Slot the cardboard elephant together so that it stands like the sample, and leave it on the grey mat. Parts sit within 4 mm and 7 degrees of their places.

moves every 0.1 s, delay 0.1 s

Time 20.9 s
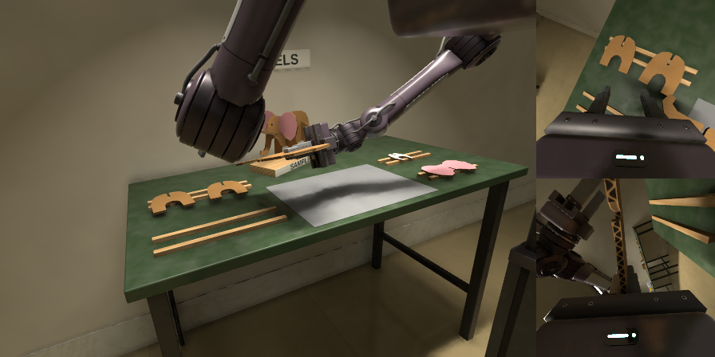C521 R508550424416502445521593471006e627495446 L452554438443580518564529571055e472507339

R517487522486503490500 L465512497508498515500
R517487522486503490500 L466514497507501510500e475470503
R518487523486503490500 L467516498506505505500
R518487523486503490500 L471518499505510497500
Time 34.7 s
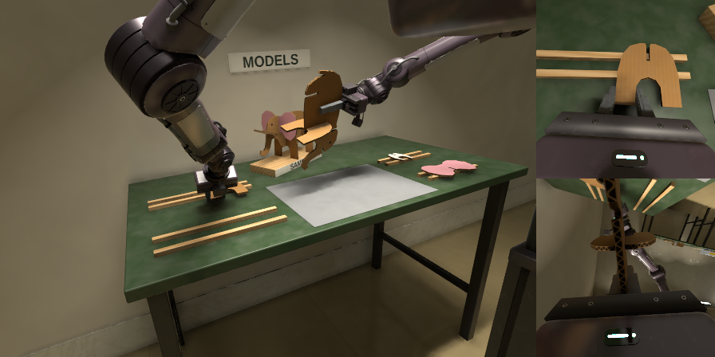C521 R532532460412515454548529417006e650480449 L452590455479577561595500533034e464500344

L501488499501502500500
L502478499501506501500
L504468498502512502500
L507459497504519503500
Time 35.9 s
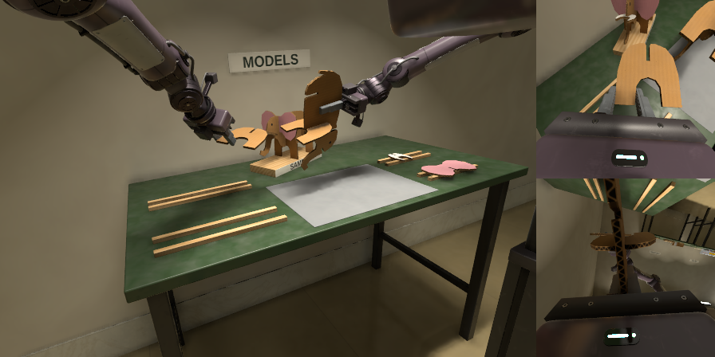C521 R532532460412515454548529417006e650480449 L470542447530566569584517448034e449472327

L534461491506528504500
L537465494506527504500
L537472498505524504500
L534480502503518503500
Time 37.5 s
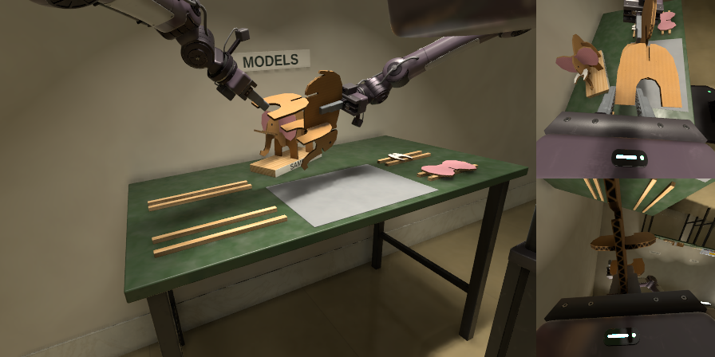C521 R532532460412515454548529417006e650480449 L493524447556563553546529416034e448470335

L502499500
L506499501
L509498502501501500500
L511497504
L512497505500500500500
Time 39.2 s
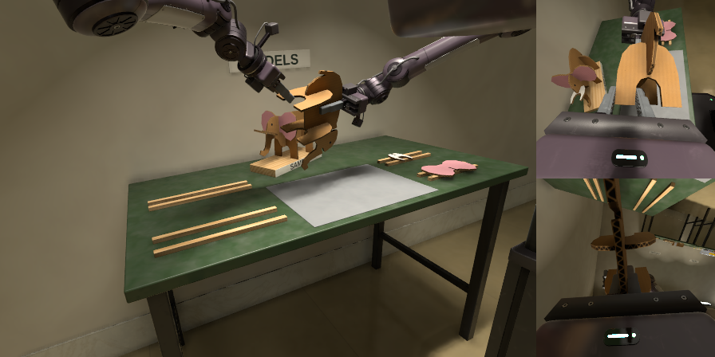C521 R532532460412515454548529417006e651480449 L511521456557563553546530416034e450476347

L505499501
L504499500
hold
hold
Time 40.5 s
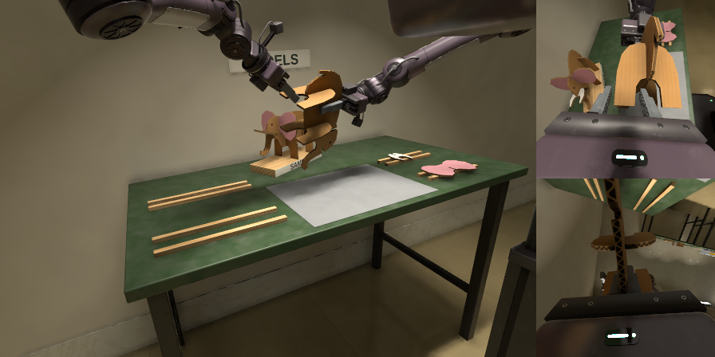C521 R532532460412514454548529417006e650480449 L512521457557563553545530416050e451477348

L493492493500500500480
R501500499501500500500 L489488489
R501503498504500501500 L488486488500501499500
R502508496508500503500 L488487489499502499500
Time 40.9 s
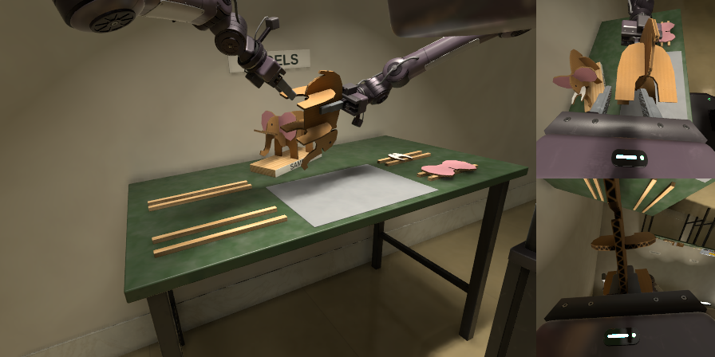C521 R532532460412515454548530418006e651480449 L509517454557563553546529416050e449473344

R504516493514501505500 L489490490498502499500
R507524492520503507500 L489493492498502499500
R510528491525503508500 L490496493498502499500
R512530489527503507500 L490498494498502499500
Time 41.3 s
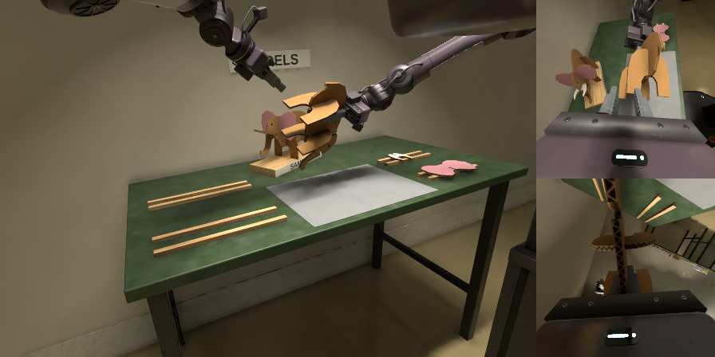C521 R534540458410517461542554427006e653482446 L504513450559564549543526414030e448471341

R513531489527503506500e505503495 L489501496498502499500
R514532489528503504500e504503496 L489505497498502499500
R513531489528502502500 L491508499498502499500
R512530489528501501500 L493509500497502499500
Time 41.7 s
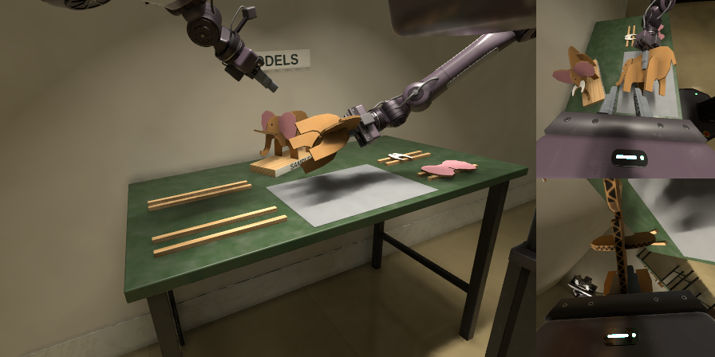C521 R540555453407523473533583455006e656484444 L499514448562564546541523412030e448470342

R511528489528501499500 L495510501498502499500
R511526489527501497500 L496512502498502499500
R508519490523501494500 L497513502498502500500
R503510492517502490500 L498512503498502500500
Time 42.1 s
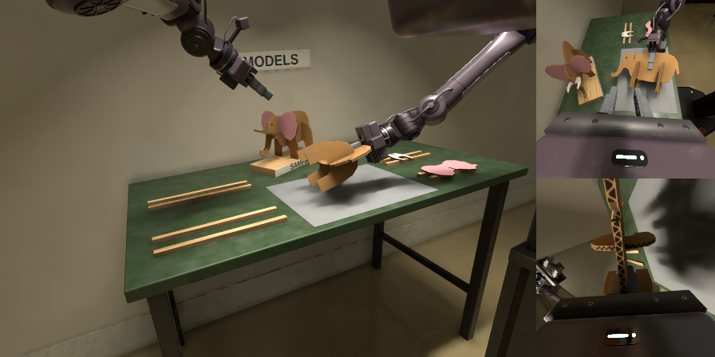C521 R544567449407533485534594492006e658485442 L496520449564564541539519410030e448472345

R497501495510505486500 L499512503498502499500
R494495498504508483500 L500513503498501499500
R492493500500511482500 L501513504498501499500
R491493500499513482500 L501513503498502499500
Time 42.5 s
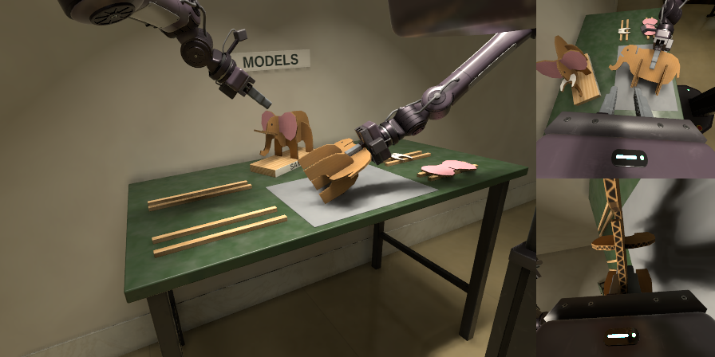C521 R543567447416554499554584500006e659480444 L496525451566565538537516408030e450474350

R490494501498514482500 L502512503498502499500
R489495502497515482500 L503512503498502500500
R490496503496517483500 L504513503498502500500
R491498504495517485500e466502515 L504512504498502499500
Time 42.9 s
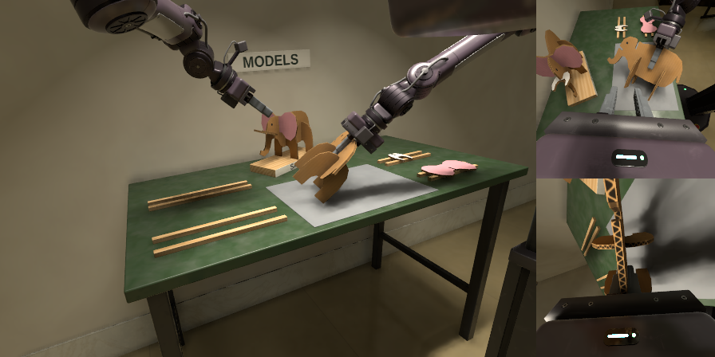C521 R538565448435575514573566484006e650480449 L496531453568565533534512407030e451475356

R491499506495516486500 L505512503498502499500
R492501507495516487500 L506512503498502499500
R493501507494518489500 L507511503498502499500
R494502507493519489500 L507511503498502500500
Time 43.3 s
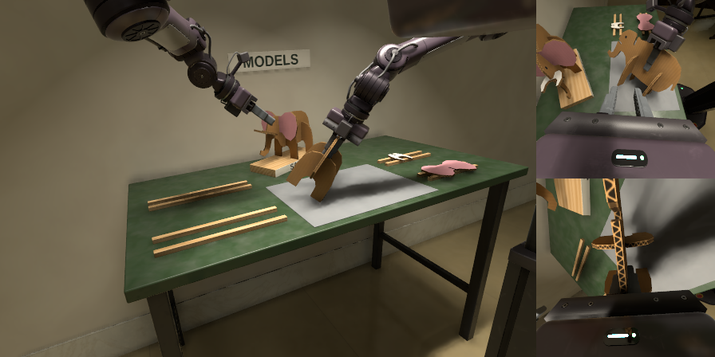C521 R533564451457588521578548460006e634482453 L498537455571564529531508405030e454477361

R494502509491520489500 L508511503498502500500
R494503511490522489500 L508511502498502499500
R496504512489524489500 L508511502498501499500
R498504513489525491500 L509511502498502499500
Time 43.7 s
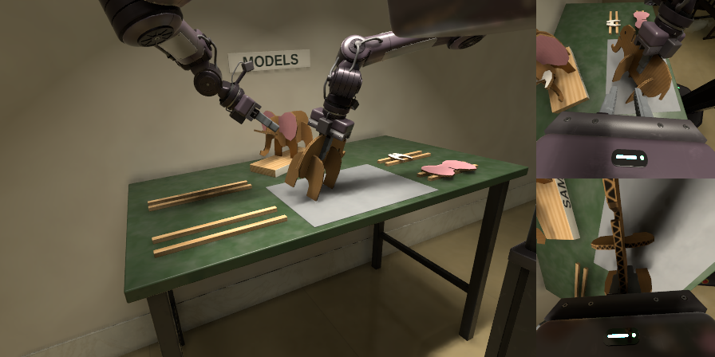C521 R530565455479596519567528432006e615486452 L501542457572564525528505404030e456478367

R501505514489525492500e467496497 L511510501498502499500
R504506514489524494500e471488501 L511508501498502500500
R505506513491522496500e477485503 L510508500498502500500
R506506511493518497500e483487502 L508506501498501499500e506497512
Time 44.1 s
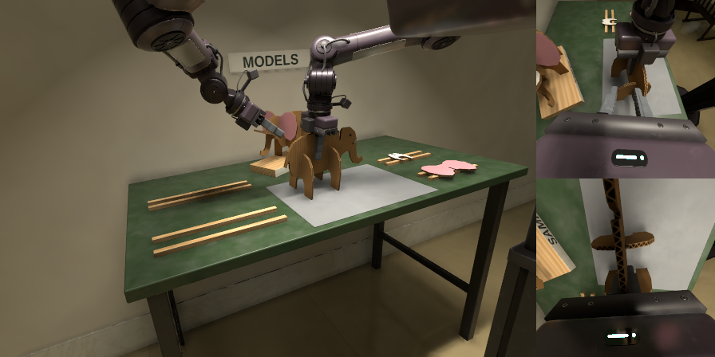C521 R530568461497600505539506408006e603482451 L505547458574564520525502403030e460480372

R504505508496512498500e488491500 L506503501
R502503503499506499500e492495500
R502500500500502500500
L502499498
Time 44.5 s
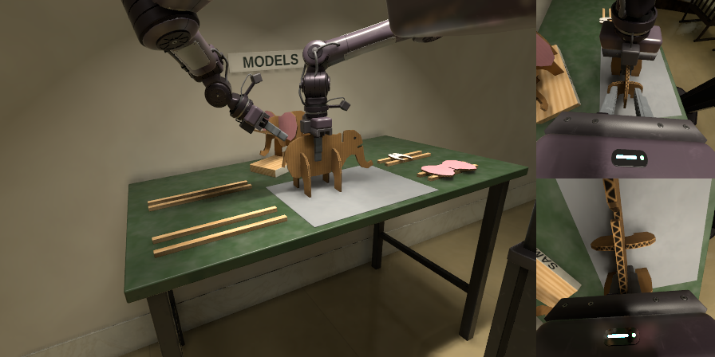C521 R531570464500600500525500403006e600479452 L506549458575564519525500403030e460479373

hold
hold
R501500499
hold
hold
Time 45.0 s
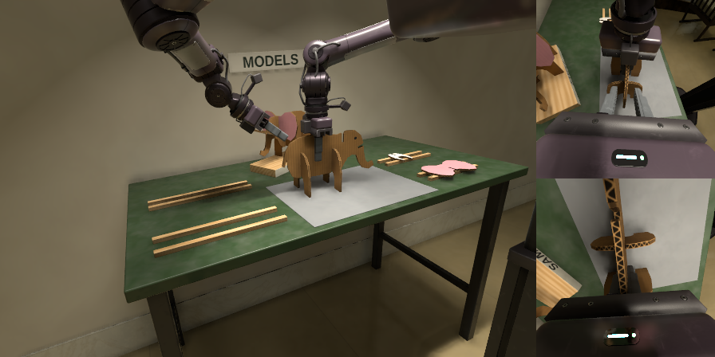C521 R531570464500600500525500403006e600479452 L506549458575564519525500403030e460479373

hold
L502498498
hold
hold
hold
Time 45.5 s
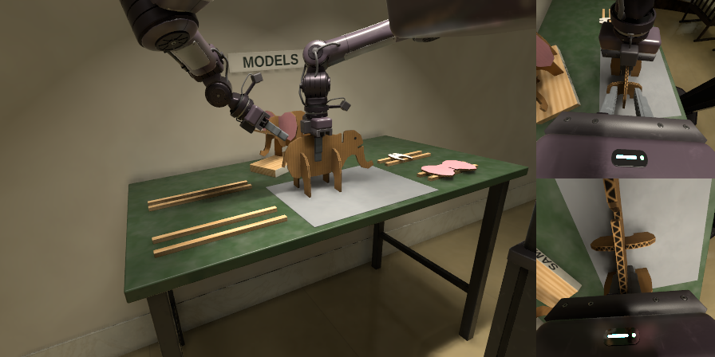C521 R531570464500600500525500403006e600479452 L507548458575564519525500403030e460479373

L504502499
R502499499500499500500 L507506499500499501500
R502499499500498500500 L513512499500498501500
R501499499500498500500 L519515501500497500500
R501499499500498500500 L522517503
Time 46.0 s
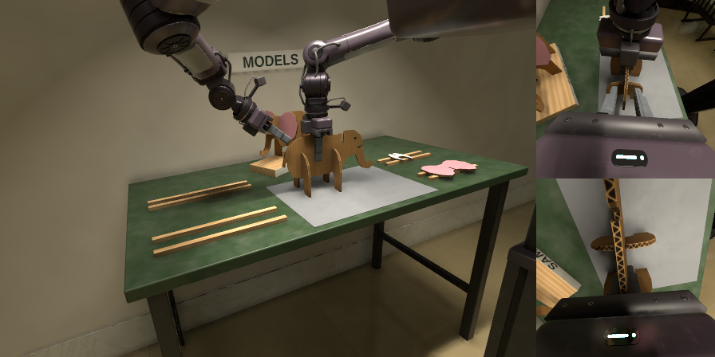C521 R531570464500600500526500404006e600479452 L510553458574564521527500404030e461482372

L521516504
R502499500500499500500 L515512502
L509506501
hold
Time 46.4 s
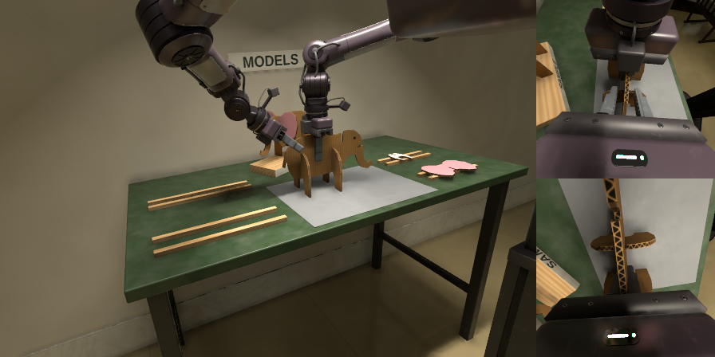C521 R531570464500600500528500404006e600479452 L518559460574564521528500404030e465485375

L502500499
L501499499500500500470
hold
hold
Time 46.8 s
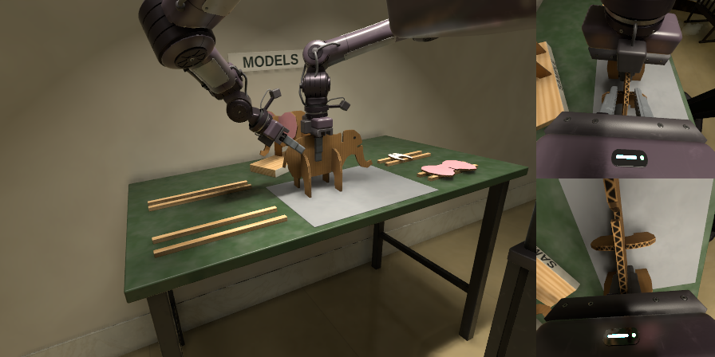C521 R531570464500600500528500404006e600479452 L518559460574564521528500404030e465486375

hold
hold
hold
hold
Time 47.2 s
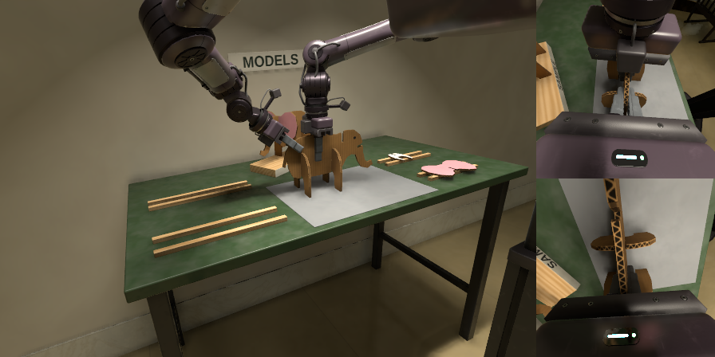C521 R531570464500600500528500404006e600479452 L518559460574564521528500404006e465486375

L501499499
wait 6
R502499499500500500520
hold
hold
hold
hold
R501500499
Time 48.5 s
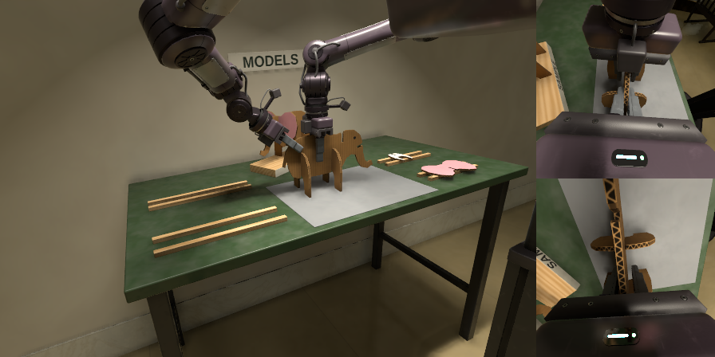C521 R531570464500600500528500404026e600479452 L518559460574564521528500404006e465486375

R501497499
R501493499e498493502
R501485499e499484505
R501475499e499476508
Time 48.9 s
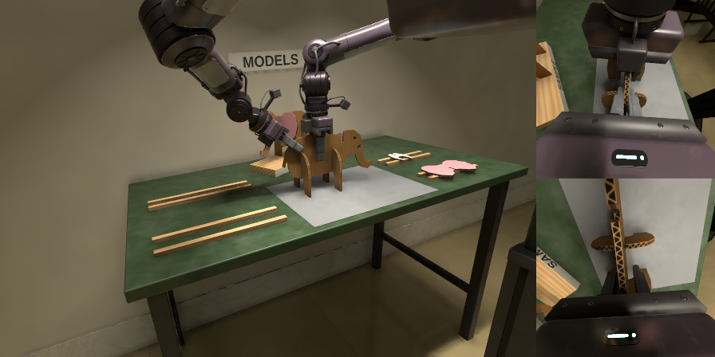C521 R531568464500600500528500404026e601476453 L518559460574564521528500404006e465485375

R504467500501499502540e507472511
R510463501502498504540e520475512
R522468504504497508540
R535477507506495513540
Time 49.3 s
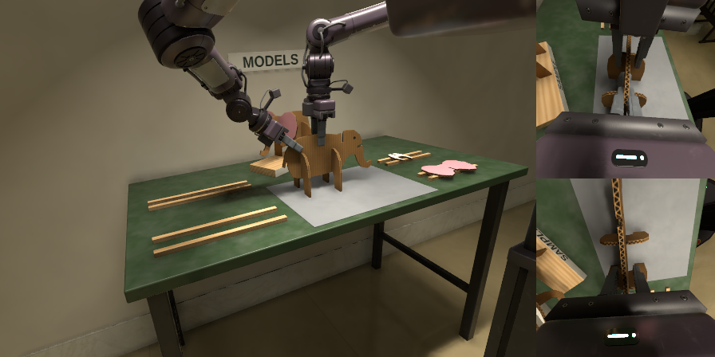C521 R534554465495600502530504405026e612465459 L518559460574564521528500404006e465486375

R545485509509494516540
R550490508510493518540
R550493507511492520540
R550495508511492520538
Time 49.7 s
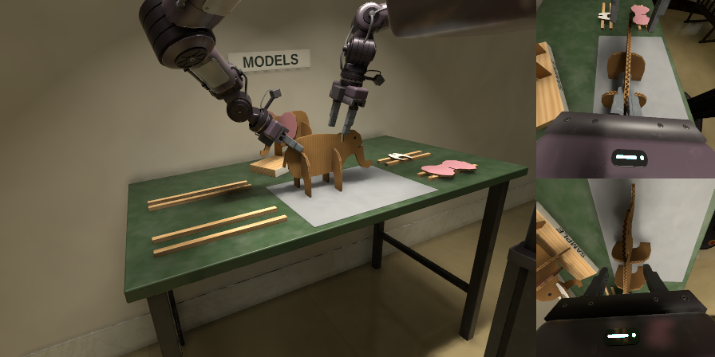C521 R553548469469594513536524410077e652465454 L518559461574564521528500404006e465486375

R552497508511492519500
R553498508511492520500
R553498509511492520500
R554499509511492518500
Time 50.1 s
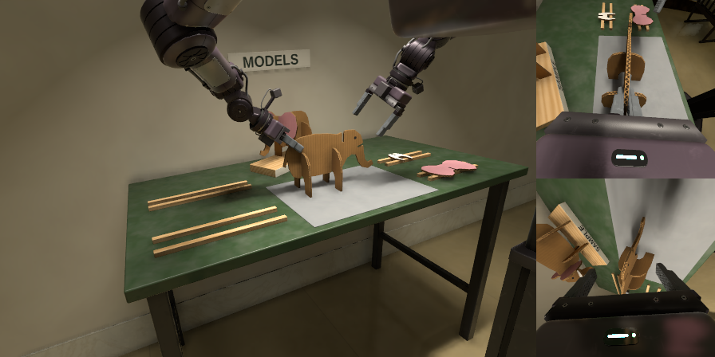C521 R576547474441578521535548419108e682459430 L518559460574564521528500404006e465486375

R555502509510492513500
R556506507506491503500
R557510506502491493500
R558514506498492484500
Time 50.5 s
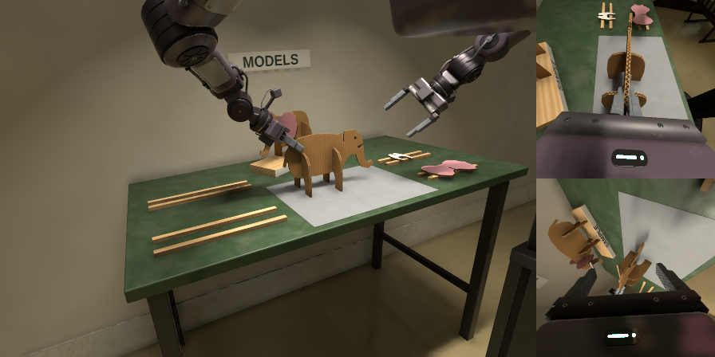C521 R601549478429568520538561430108e690452419 L518559461574564521528500404006e465486375

R559518504496492478500
R558520504497492476500
R557523504497492476500
R555528504496492476500
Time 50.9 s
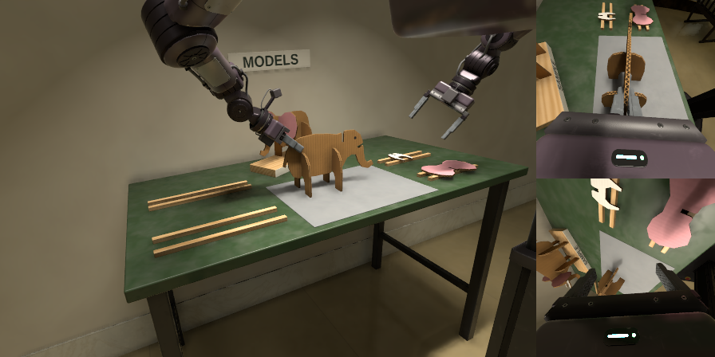C521 R627557482452587510563542435108e689452420 L518559461574564521528500404006e465486375

R551533504496492476500
R544538503496492476500e483516527
R535538501497493478500e480516529
R524532502498494482500
